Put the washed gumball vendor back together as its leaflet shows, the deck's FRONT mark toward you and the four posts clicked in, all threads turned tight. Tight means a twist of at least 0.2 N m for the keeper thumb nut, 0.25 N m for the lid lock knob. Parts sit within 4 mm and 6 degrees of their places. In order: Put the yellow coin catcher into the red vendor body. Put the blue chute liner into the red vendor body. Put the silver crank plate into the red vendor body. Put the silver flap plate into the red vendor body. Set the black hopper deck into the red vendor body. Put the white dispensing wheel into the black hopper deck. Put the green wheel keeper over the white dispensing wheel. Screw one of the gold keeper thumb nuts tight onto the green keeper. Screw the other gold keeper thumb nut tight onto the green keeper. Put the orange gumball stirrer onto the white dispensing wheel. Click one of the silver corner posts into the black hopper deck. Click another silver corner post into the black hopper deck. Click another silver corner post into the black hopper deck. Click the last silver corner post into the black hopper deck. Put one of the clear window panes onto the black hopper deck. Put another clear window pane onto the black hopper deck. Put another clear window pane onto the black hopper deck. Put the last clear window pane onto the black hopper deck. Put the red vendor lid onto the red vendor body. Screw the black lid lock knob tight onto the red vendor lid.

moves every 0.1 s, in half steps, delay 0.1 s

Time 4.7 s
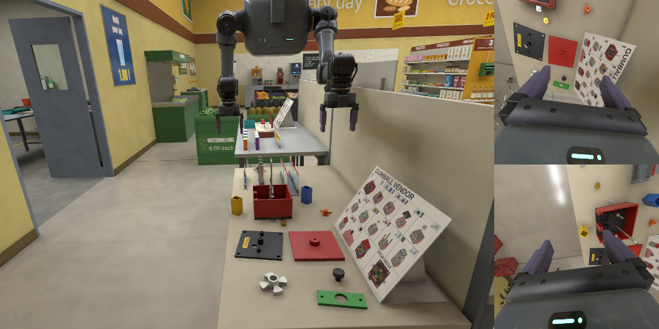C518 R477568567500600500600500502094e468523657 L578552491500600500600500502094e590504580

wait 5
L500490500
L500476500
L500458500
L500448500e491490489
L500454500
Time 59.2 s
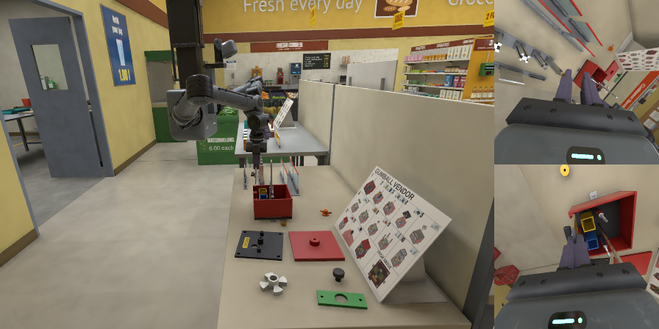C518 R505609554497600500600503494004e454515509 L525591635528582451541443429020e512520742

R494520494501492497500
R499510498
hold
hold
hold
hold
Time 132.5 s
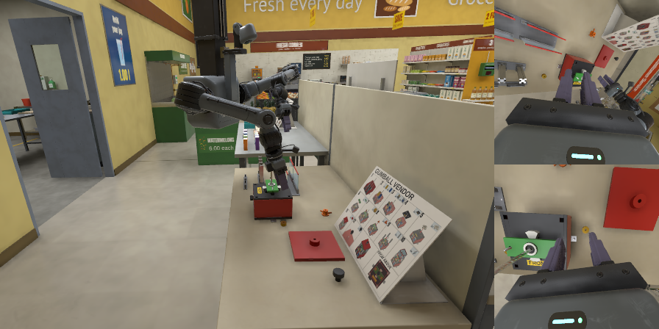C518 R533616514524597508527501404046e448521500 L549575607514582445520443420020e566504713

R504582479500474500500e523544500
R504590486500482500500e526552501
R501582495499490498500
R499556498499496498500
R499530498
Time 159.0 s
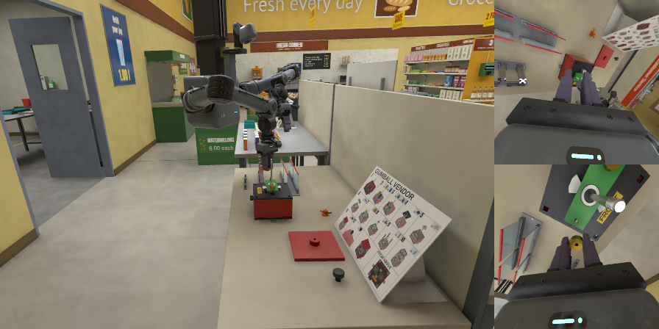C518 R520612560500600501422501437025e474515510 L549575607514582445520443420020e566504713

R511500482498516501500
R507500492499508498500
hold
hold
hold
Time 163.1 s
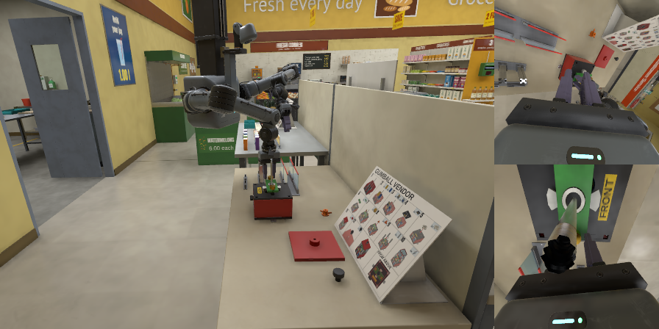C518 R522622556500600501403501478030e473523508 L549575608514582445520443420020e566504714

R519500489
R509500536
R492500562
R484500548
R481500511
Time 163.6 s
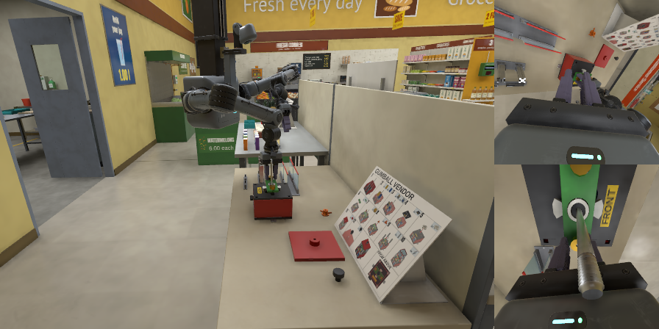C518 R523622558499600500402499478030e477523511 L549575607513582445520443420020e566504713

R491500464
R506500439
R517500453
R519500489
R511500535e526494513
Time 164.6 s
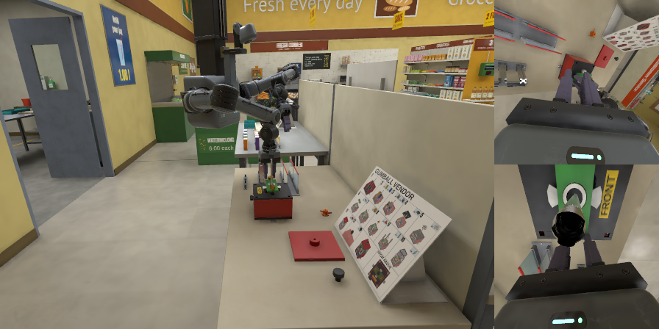C518 R521622559500600501403500477030e475523509 L549575608514582445520443420020e566504713

R516500452
R519500489
R509500536
R492500562
R486500547
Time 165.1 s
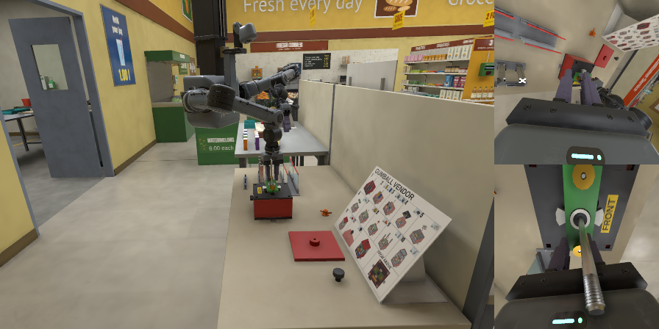C518 R524622554499600500403499478030e475523510 L549575607513582445520443420020e566504713

R481500511
R490500462
R508500438e466492481
R514500453e491492496
R519500489e513496506
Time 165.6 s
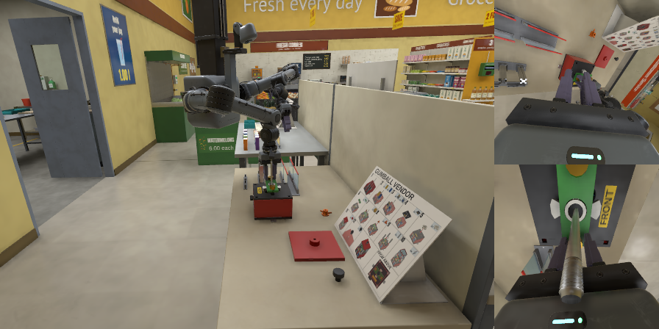C518 R523622552500600501403500478029e473523508 L549575607514582445520443420020e566504713

R511500535e526500513
R492500562e531502517
R484500548e514500508
R480500509
R490498462
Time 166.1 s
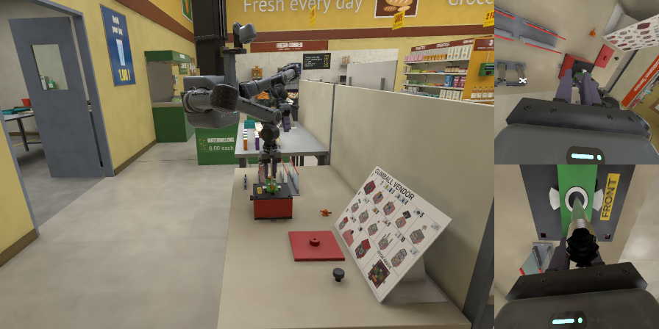C518 R522623560500600500403500478029e477523511 L549575607514582445520443420020e566504713

R506498439
R516500452
R521500488
R509500536
R492500562
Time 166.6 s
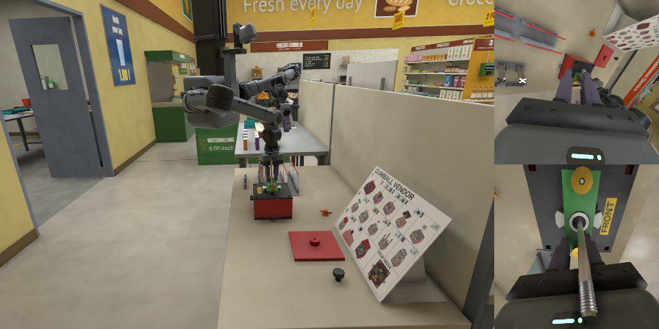C518 R524622552500600501403500478029e474523509 L549575607513582445520443420020e566504713

R484500548
R481500511
R489500465
R506500439e467492482
R516500452
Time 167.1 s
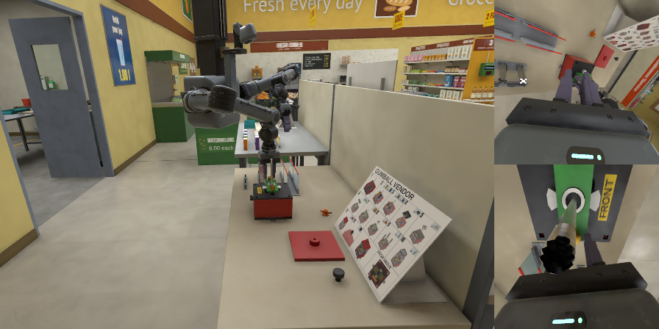C518 R522622558501600501403501478031e474524509 L549575608514582445520443420020e566504714

R519500489
R509500536
R494500561
R484500548
R481500511
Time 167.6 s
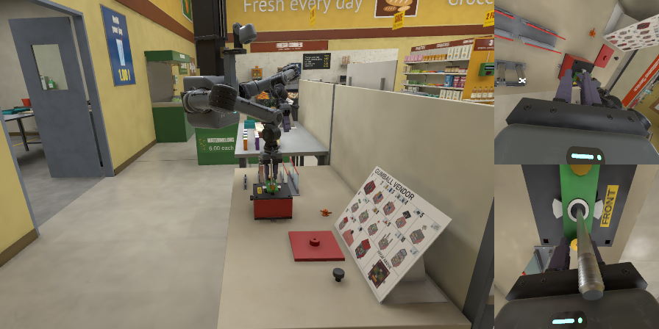C518 R523622558499600500402499478030e477523511 L549575607513582445520443420020e566504713

R491500464
R506500439
R514500453
R520500486
R515500519e524494514
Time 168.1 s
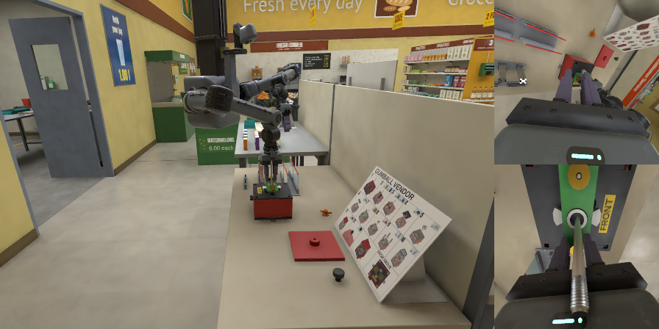C518 R523622552500600501403500478029e472524508 L549575607514582445520443420020e566504714

R503500533
R503500529
hold
R508498507
hold
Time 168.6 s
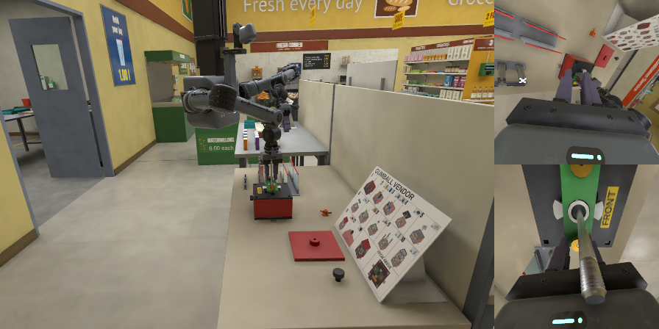C518 R523623555499600500403499478030e476523510 L549575607513582445520443420020e566504713

R508498509
R504498523
R499498535
R490498527
R483498503
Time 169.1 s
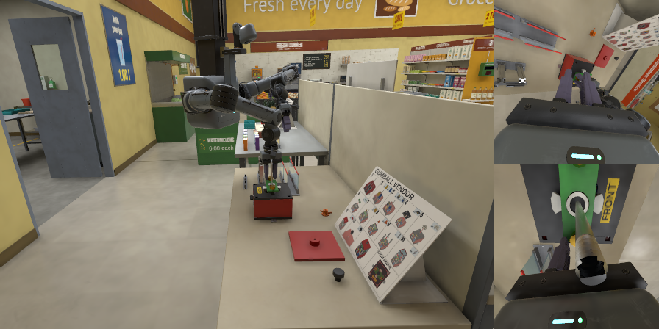C518 R523623559499600500403499478030e478523511 L549575607513582445520443420020e566504713

R491500464
R506500439
R516500452
R521500488
R511500535
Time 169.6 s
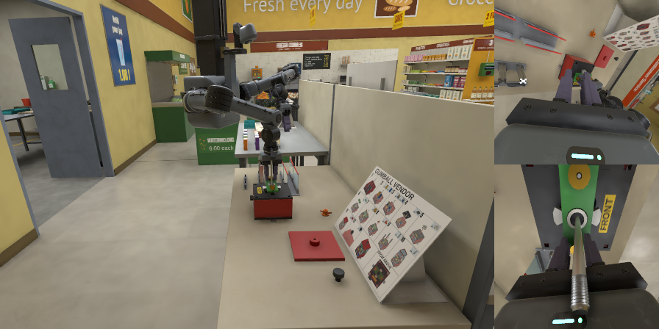C518 R523622552500600501403500478029e472524508 L549575607514582445520443420020e566504714

R492500562e531496517
R483500554e514496508
R480500516e486500492
R490500467e465500479
R508500438e462498478
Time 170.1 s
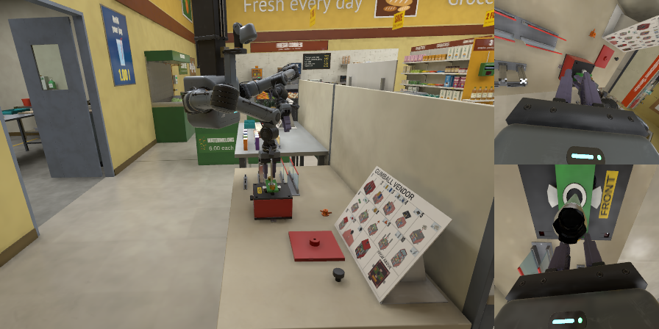C518 R521622560500600501403500477030e475523509 L549575608514582445520443420020e566504714

R516500444e487498494
R521500481498502501500
R510500533
R492500562
R482500557
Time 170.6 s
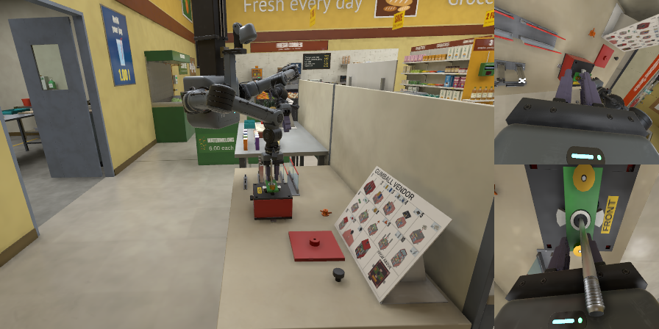C518 R524622553499600499402499478030e475523509 L549575607513582445520443420020e566504713

R479502519
R489500465
R507500436
R517500449
R519500485
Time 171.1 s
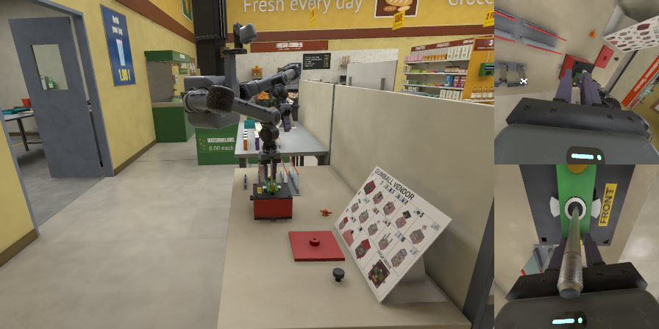C518 R522622555501600501403501477030e472524508 L550575608514582445520443420020e566504714

R510500533e530494515
R494500561e535496521
R483500554
R479500519
R490500467
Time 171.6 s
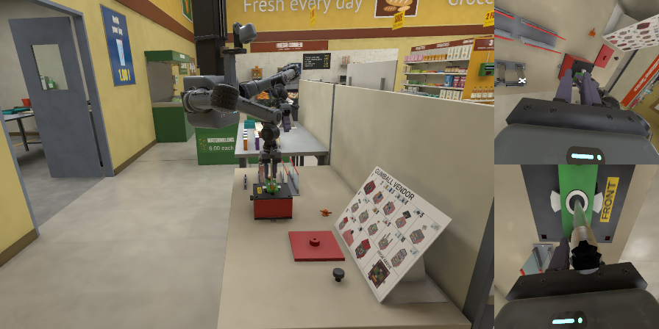C518 R521622560500600500403500478029e476523510 L549575608514582445520443420020e566504713

R507500436
R517500449
R522500483
R514500517
R500500532
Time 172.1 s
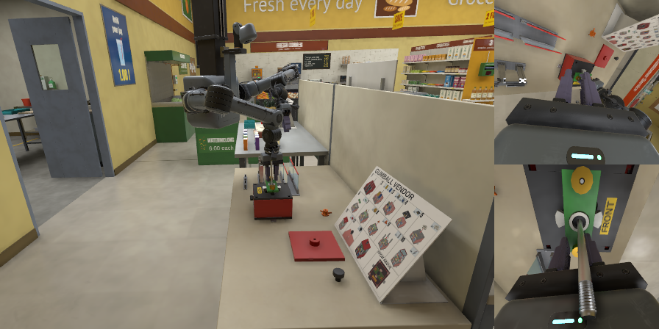C518 R524622552500600501402500478029e473524508 L549575607513582445520443420020e566504713

R494500529
R491500517502500499470
hold
hold
hold
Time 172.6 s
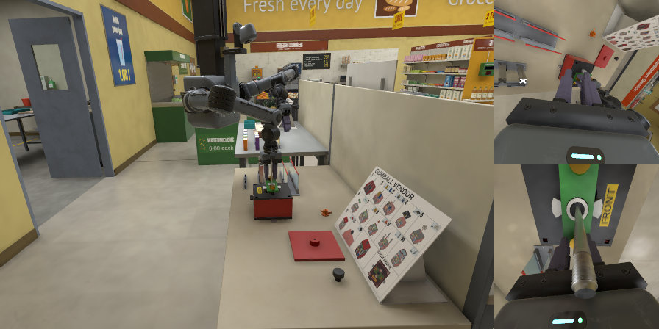C518 R523622556500600500403500478029e475524509 L549575607514582445520443420020e566504713

hold
hold
hold
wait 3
R500500500500524500500
R500500500500548500500e495500496
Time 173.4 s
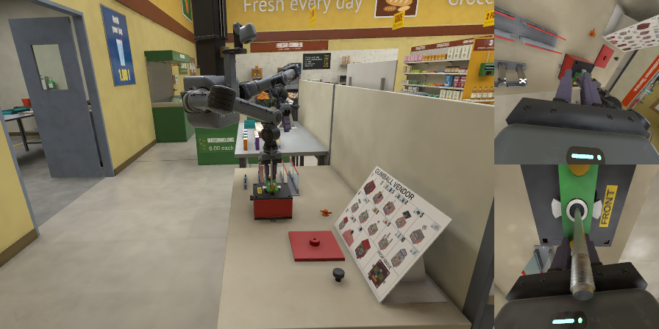C518 R523622556500600500402500480025e475524509 L549575607514582445520443420020e566504713

R500500500500556500500
R500500500500552500500
R500500500500532500500
R500500500500512500500
hold
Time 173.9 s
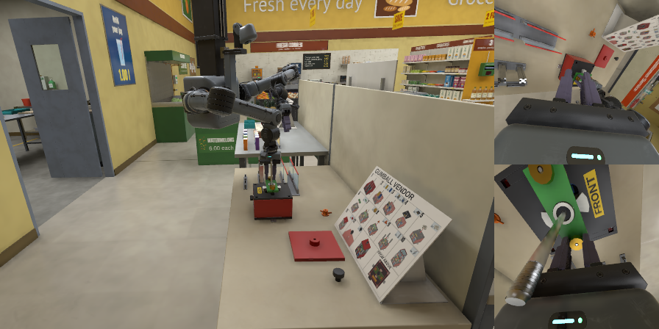C518 R523622556500600501402500520025e474525509 L549575607514582445520443420020e566504713

hold
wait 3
R500500500500520500500
R500500500500542500500
R500500500500550500500
R500500500500546500500e500500500
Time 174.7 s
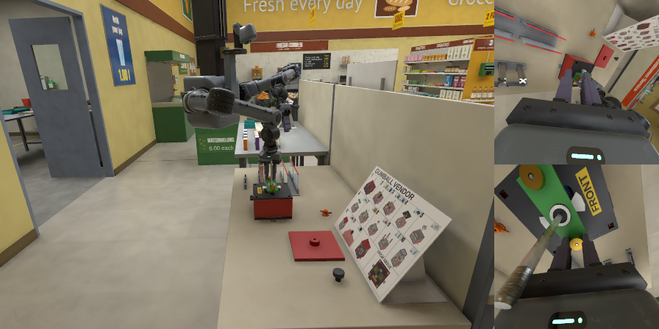C518 R523622556500600501406500535024e474526508 L549575607514582445520443420020e566504713

R500500500500530500500
hold
hold
hold
hold
hold
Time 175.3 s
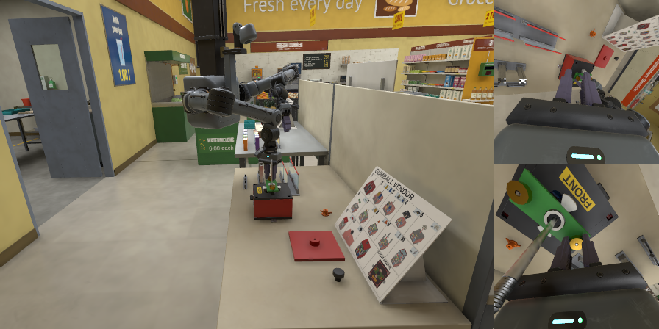C518 R523622556500600501416500554024e474526508 L549575607514582445520443420020e566504713

R500500500500502500513
hold
hold
hold
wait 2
R500492500
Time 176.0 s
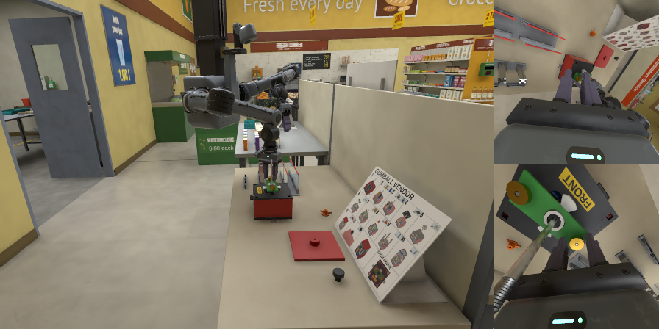C518 R523622556500600500416500555037e474526508 L549575607514582445520443420020e566504713

R500478500
R503456498500498500500e499450505
R510430494498494501500e502414515
R522412490497488502500e503412521
R529406486493480504500e509414532
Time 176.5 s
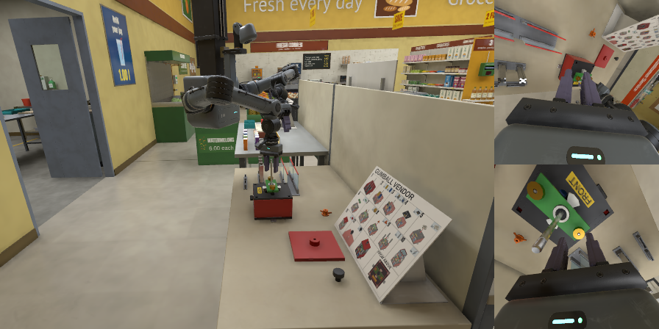C518 R524610555500600500415500552037e473516510 L549575607514582445520443420020e566504713

R534408483491476505500e510414538
R540414481491474505500e513418546
R544434479491472505508e520436546
R548462479490470503500e529462541
R551496477488468503500
